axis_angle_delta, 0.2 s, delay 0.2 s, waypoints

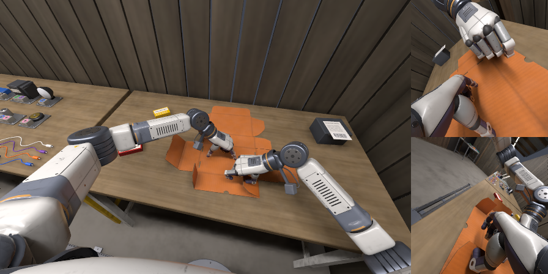R 424 -59 38, 0 17 -98, -4 98 17, 29, tips 16 16 107, 16 78 107, 6 44 74, -10 40 66, -22 39 59. L 542 12 12, 1 -1 -100, -4 100 -1, 73, tips 15 14 122, 15 -104 124, 6 -43 74, -10 -40 66, -22 -39 59. Base. Camera 124 14 592, 66 11 -74, 17 -99 0

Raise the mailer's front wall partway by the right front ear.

right position: 0.3 -4.1 5.1; rotation: 0.07 0.99 0.07 0.3; gripper: 2.9; thumb: 0.1 -0.1 0.0; middle: 0.0 0.0 0.0; ring: 0.0 0.0 0.0; little: 0.0 0.0 0.0
left position: 0.0 0.2 -1.4; rotation: 0.71 0.68 0.20 0.7; gripper: 5.9; thumb: 0.2 -1.7 0.5; index: 0.0 1.3 0.3; middle: 0.0 0.0 0.0; ring: 0.0 0.0 0.0; little: 0.0 0.0 0.0
base: 0.0 0.1 0.0
